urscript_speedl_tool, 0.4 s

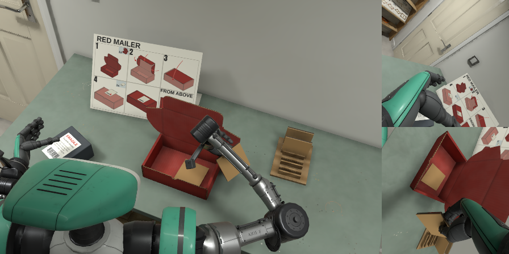R 144 1086 758, 73 68 -3, -49 55 67, 2, tips 16 37 124, 22 55 126, 4 54 125, -13 52 122, -28 51 109. L -433 1058 826, 75 1 66, 66 -14 -74, 96, tips 15 12 123, 21 -106 124, 4 -106 125, -13 -107 122, -28 -104 102. Base. Camera 1280, 2 78 63, 100 -3 0

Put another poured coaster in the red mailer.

speedl(in_tool([0.062, 0.176, -0.089, 0.02, -0.26, -0.68]), a=5) # right
rq_move(255) # right
set_thumb([0.000, 0.000, 0.000]) # right
set_index([0.000, 0.000, 0.000]) # right
set_middle([0.000, 0.000, 0.000]) # right
set_ring([0.000, 0.000, 0.000]) # right
set_little([0.000, 0.000, 0.000]) # right
speedl(in_tool([0.000, 0.000, 0.000, 0.00, 0.00, 0.00]), a=5) # left
rq_move(0) # left
set_thumb([0.000, 0.000, 0.000]) # left
set_index([0.000, 0.000, 0.000]) # left
set_middle([0.000, 0.000, 0.000]) # left
set_ring([0.000, 0.000, 0.000]) # left
set_little([0.000, 0.000, 0.000]) # left
set_base([0.000, 0.000, 0.000])
